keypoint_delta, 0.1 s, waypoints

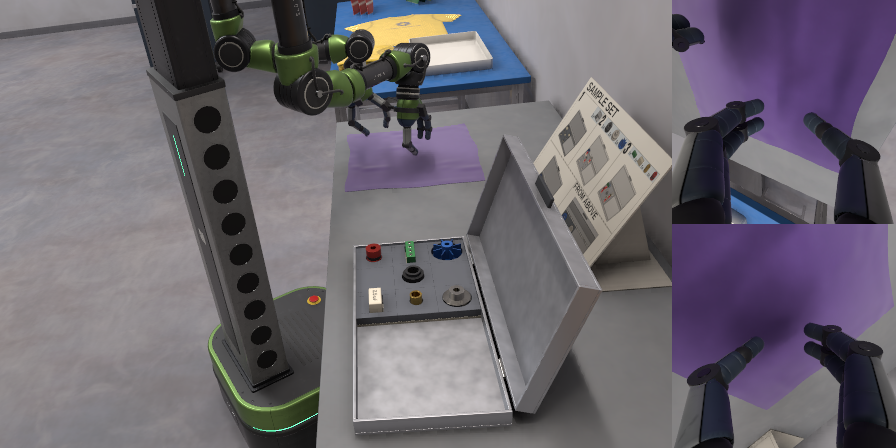R 139 717 1523, 20 94 26, 51 -33 80, 44, tips 0 -31 145, 12 30 147, -12 30 147. L 27 704 1633, 38 93 -2, -92 38 5, 43, tips 0 31 146, 12 -30 146, -12 -30 147. Base. Camera 778, -6 53 85, 99 12 0

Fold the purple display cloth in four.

R561487521497501475448512505t500500500i500500500m500501500 L497490470487501502462514573t500500499i500501500m500500500 B500500500
